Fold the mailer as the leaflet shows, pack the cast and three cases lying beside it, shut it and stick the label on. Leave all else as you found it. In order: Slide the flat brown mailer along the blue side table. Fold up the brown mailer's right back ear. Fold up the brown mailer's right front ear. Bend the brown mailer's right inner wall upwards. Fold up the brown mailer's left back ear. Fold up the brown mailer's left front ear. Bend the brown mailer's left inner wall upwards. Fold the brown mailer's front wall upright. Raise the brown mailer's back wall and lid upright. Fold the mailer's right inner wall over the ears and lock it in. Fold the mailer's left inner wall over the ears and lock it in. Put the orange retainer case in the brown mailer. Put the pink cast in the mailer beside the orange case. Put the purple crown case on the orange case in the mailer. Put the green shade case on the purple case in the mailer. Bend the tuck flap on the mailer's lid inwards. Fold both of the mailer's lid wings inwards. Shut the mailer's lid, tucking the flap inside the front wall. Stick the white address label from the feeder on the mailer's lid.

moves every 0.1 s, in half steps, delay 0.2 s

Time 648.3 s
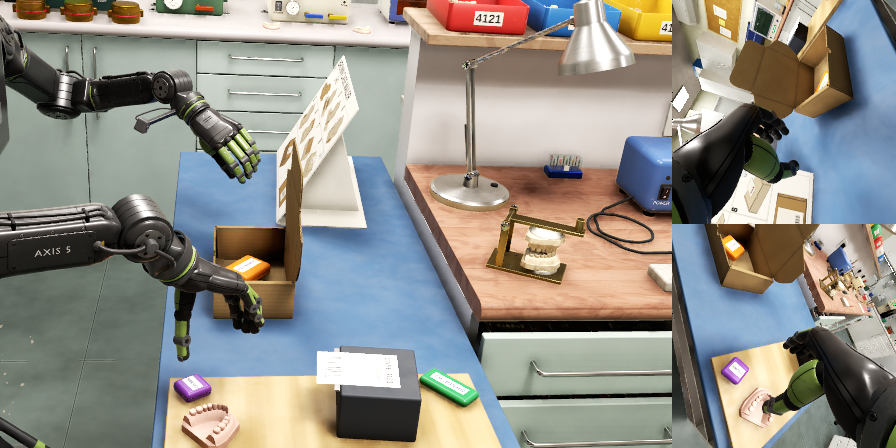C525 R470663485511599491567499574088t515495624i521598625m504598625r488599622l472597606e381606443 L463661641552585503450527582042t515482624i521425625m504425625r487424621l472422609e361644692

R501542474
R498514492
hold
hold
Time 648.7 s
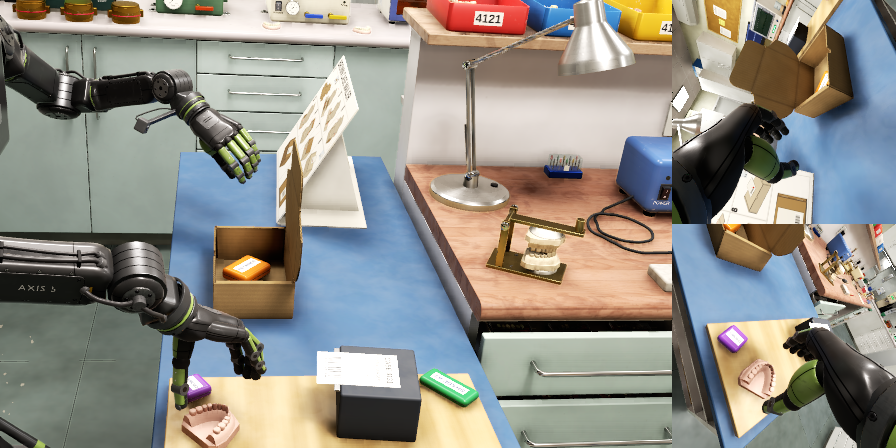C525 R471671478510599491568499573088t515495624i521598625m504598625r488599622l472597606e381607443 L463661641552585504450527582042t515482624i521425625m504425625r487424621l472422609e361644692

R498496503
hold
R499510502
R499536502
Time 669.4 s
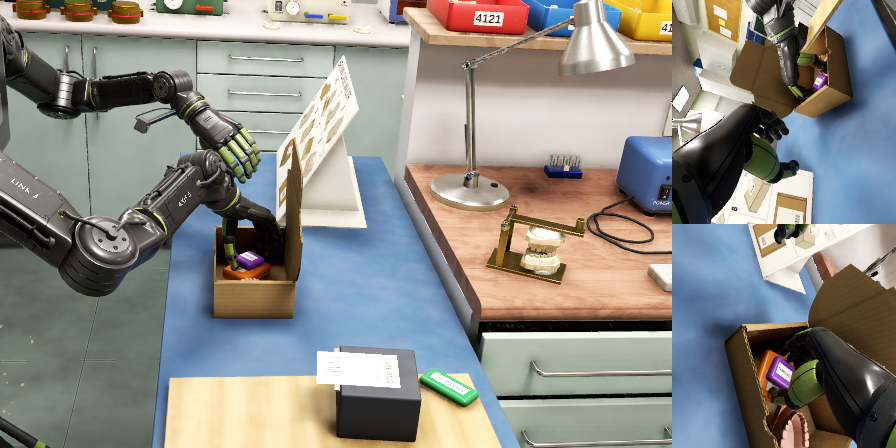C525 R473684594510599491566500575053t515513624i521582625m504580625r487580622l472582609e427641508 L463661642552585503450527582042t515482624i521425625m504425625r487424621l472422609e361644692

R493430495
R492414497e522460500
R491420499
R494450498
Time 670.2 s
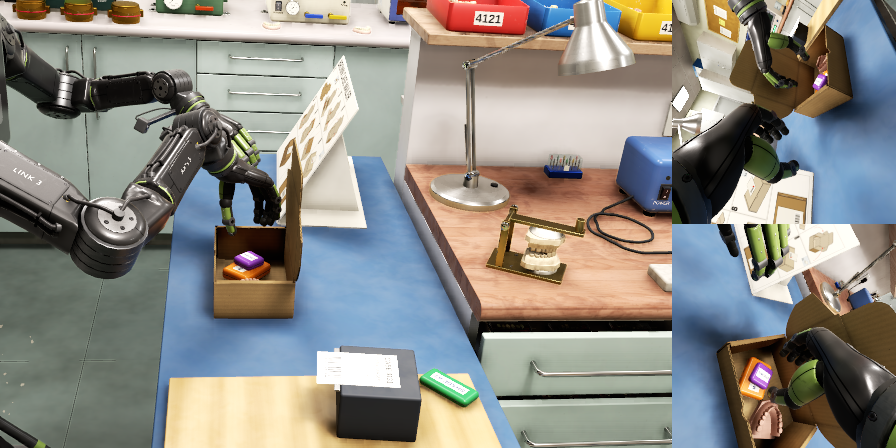C525 R472667594510599491566500575051t515514624i521580625m504580625r487580622l472582609e431633508 L463661642552585503450527582042t515482624i521425625m504425625r487424621l472422609e361644692

hold
R498498496
R499498494
hold
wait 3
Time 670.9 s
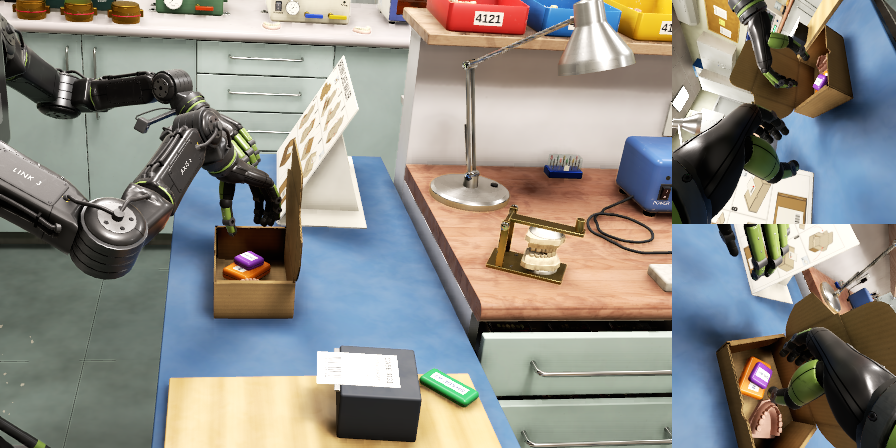C525 R472667594510599491566500575051t515514624i521580625m504580625r487580622l472582609e431633507 L463661642552585503450527582042t515482624i521425625m504425625r487424621l472422609e361644692

R497498498500502500500 B500499502
B501497503
R498498496500502500500 B501495505
R499498494500502500500 B501494507
R497498493500504500500 B501493509
R495498497500504500500 B502492510
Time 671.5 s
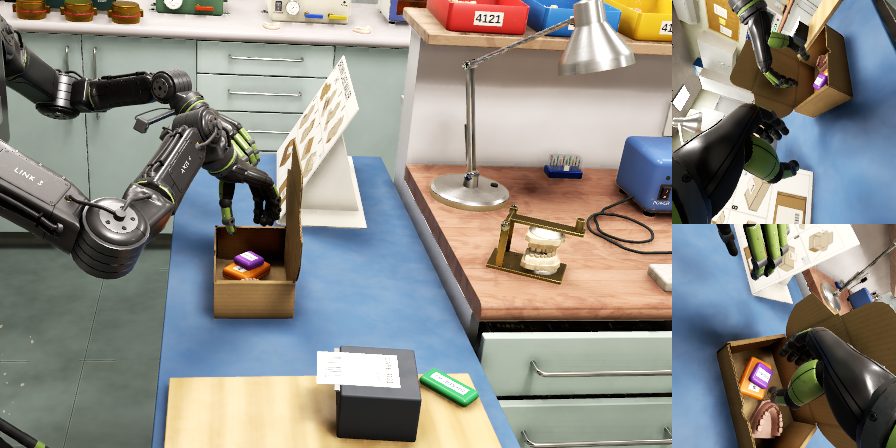C525 R472667594510599491566500575051t515514624i521580625m504580625r487580622l472582609e432633507 L462661642552585504449527581042t515482624i521425625m504425625r487424621l472422609e360644690

R495498497500504500500 B502491512
R495498497500506500500 B502489513
R496498495500506500500 B502488514
R495496494500506500500 B502487516
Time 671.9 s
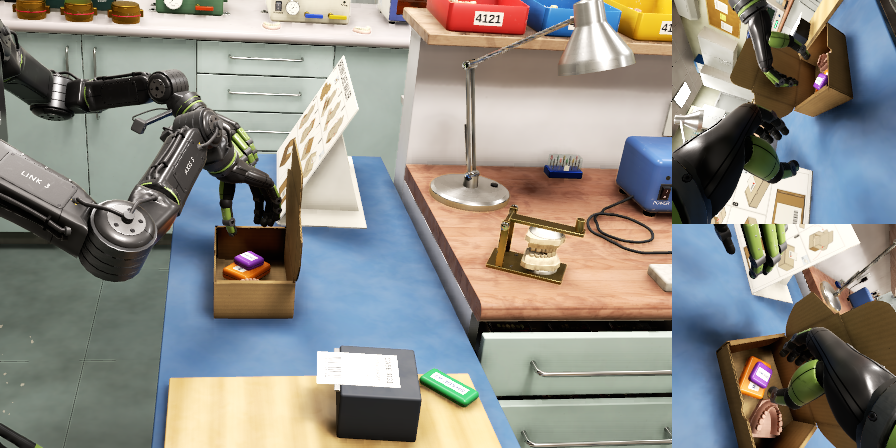C525 R472667594510599491566500575051t515514624i521580625m504580625r487580622l472582609e436633506 L461661642552585506446527580042t515482624i521425625m504425625r487424621l472422609e357644687

R496498492500506500500 B502486517
R496498495500506500500 B503485518
R496498495500508500500 B503485518
R496498495500508500500 B503485519
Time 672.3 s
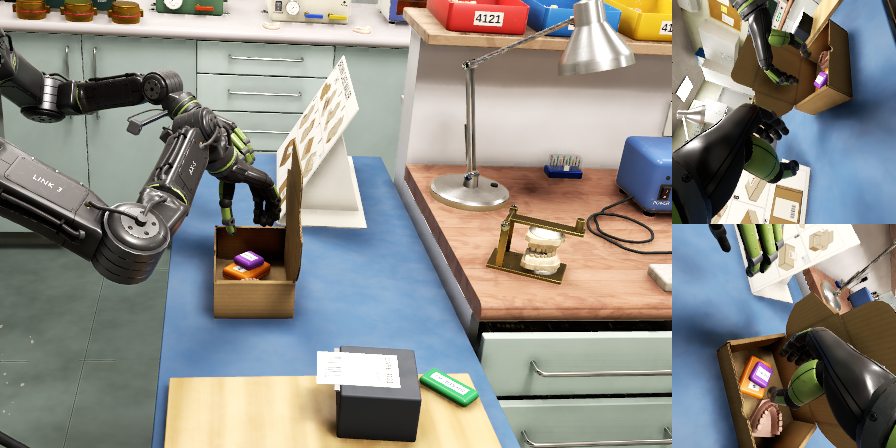C525 R471667593510599491566500575051t515514624i521580625m504580625r487580622l472582609e441634505 L459661642551585508442527577042t515482624i521425625m504425625r487424621l472422609e353644682

R493498495500508500500 B503484520
R492498494501508498500 B504483520
R493498493500508500500 B503483520
R497498491500508500500 B503483520
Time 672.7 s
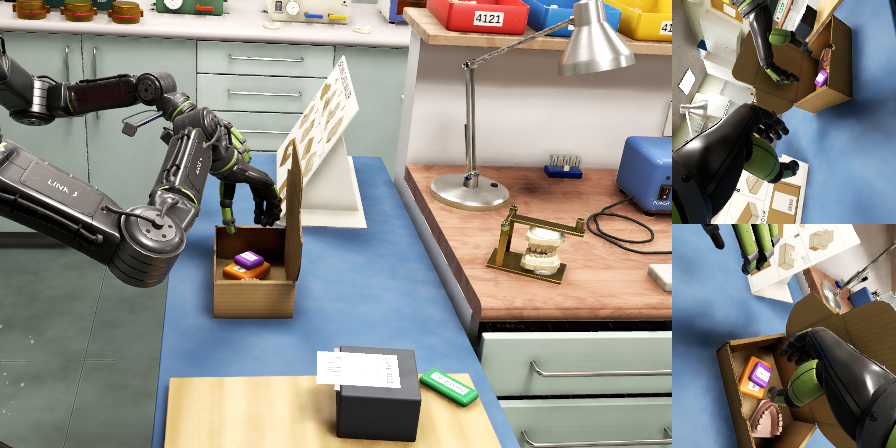C525 R471666594510599491566500575051t515514624i521580625m504580625r487580622l472582609e446634505 L457661642551585511438527574042t515482624i521425625m504425625r487424621l472422609e349644676

R496498495500508500500 B503484520
R495498494500508500500 B504484520
R495498497500508500500 B503484520
R496498495500508500500 B503484519
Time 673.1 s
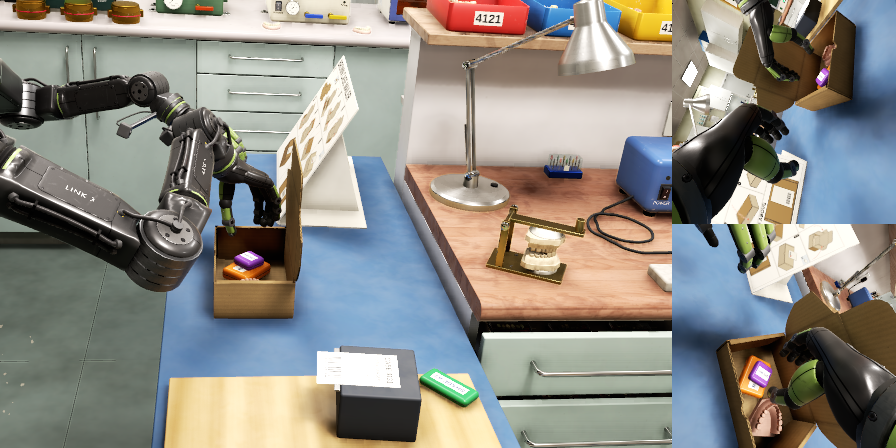C525 R472667593510599491567500575051t515514624i521580625m504580625r487580622l472582609e452635505 L455661642550585514434527570042t515482624i521425625m504425625r487424621l472422609e345644669

R496498492500508500500 B503485518
R496498492500506500500 B503486517
R496498495500506500500 B502487516
R495498497500506500500 B502487516
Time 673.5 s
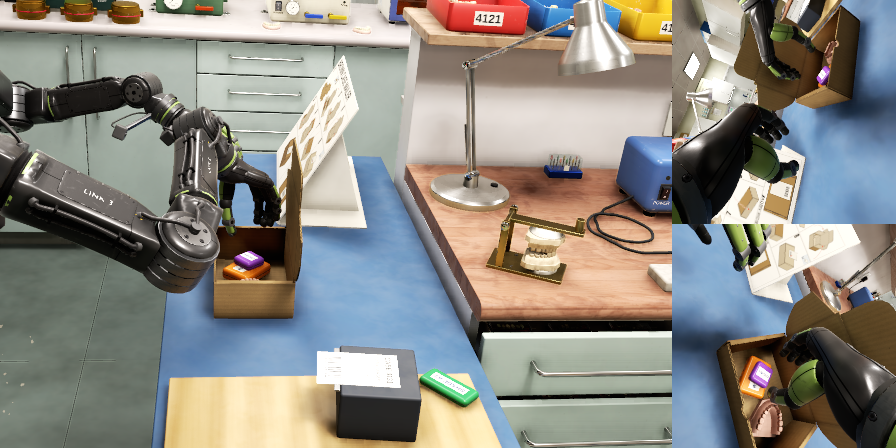C525 R472667593510599491567500575051t515514624i521580625m504580625r487580622l472582609e457635505 L453661642549585517430527566042t515482624i521425625m504425625r487424621l472422609e342644663

R495498497500506500500 B502488514
R496498495500504500500 B502490512
R499498494500504500500 B502491511
R498498496 B502492510
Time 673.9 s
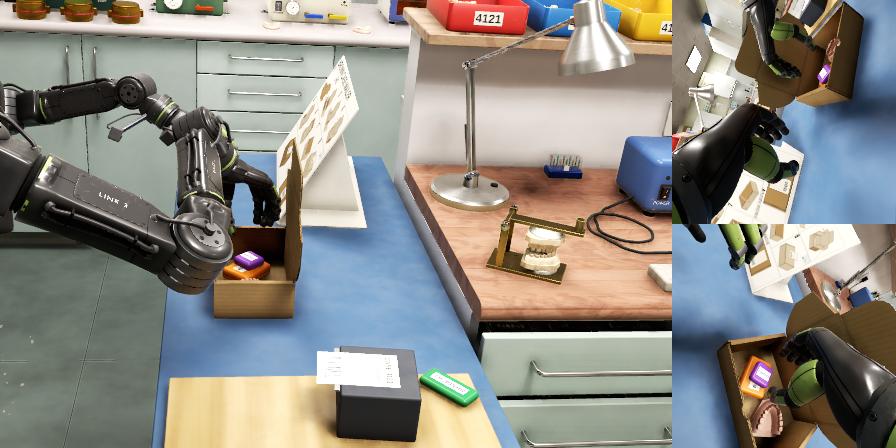C525 R472667593510599491566500575051t515514624i521580625m504580625r487580622l472582609e461636506 L452661641548585519427527562042t515482624i521425625m504425625r487424621l472422609e340644658

R497498498501504498500 B501494508
B501495506
R497496498 B501496505
hold
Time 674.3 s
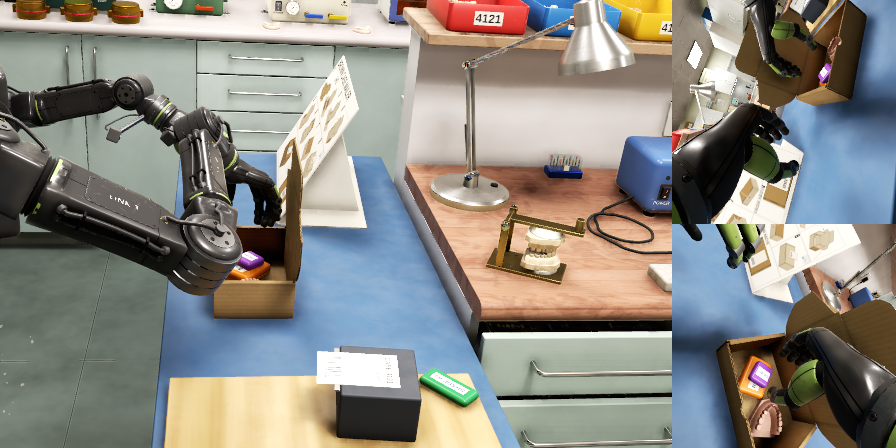C525 R472667594511599491567500575051t515514624i521580625m504580625r487580622l472582609e464636506 L451661641548585520425527561042t515482624i521425625m504425625r487424621l472422609e338644655

hold
hold
R500496490t500499500i500501500m500501500r500501500l500501500
R500494451t500496500i500504500m500504500r500504500l500504500
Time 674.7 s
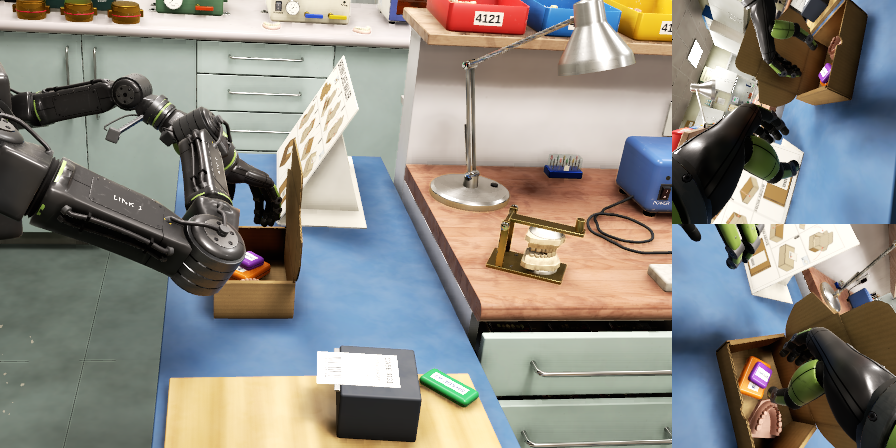C525 R472667594511599491566500575051t515514624i521580625m504580625r487580622l472582609e464636506 L451661641548585521425527560042t515482624i521425625m504425625r487424621l472422609e338644654

R498490407
R500488384
R500486384500498500500
R499486385e496486386
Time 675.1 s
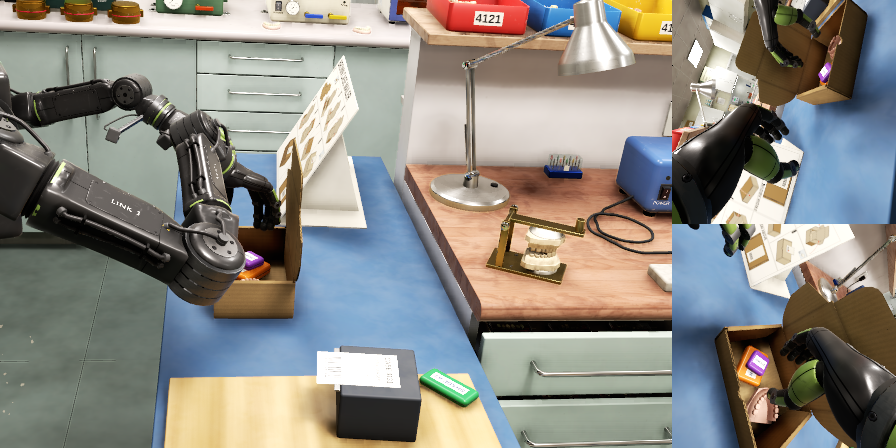C525 R472665581511599491566499575058t515511624i521583625m504583625r487584622l472586609e465637491 L451661642548585521425527560042t515482624i521425625m504425625r487424621l472422609e338644654

R498488387e490476384
R499488388
R500488386499498502500
R509488395
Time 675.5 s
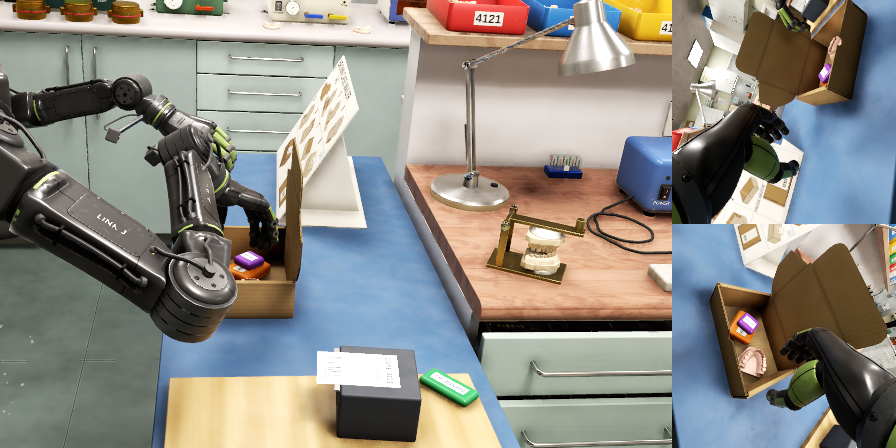C525 R472662554511599491565499576059t515510624i521584625m504583625r487584622l472586609e463633466 L451661641548585521425527560042t515482624i521425625m504425625r487424621l472422609e338644654

R522490404
R540492421
R559494436
R579498452
